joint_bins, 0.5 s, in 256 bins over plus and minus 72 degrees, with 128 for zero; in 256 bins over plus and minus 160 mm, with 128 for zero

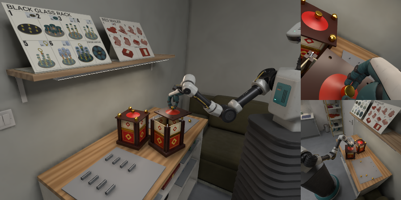R joints 45 -5 84 -36 -104 41, 572 -281 300, 0 0 -100, 57 -82 0, 17, tips 16 33 123, 23 65 125, 6 65 125, -10 43 56, -22 42 51. Torso joints 443. Base. Camera 790 782 724, -5 -94 -33, -100 6 0

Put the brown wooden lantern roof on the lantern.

132 124 115 126 136 134 7 127 127 129 128 128 128 128 129 128 128 128 128 128 128 128 128 128 128 128
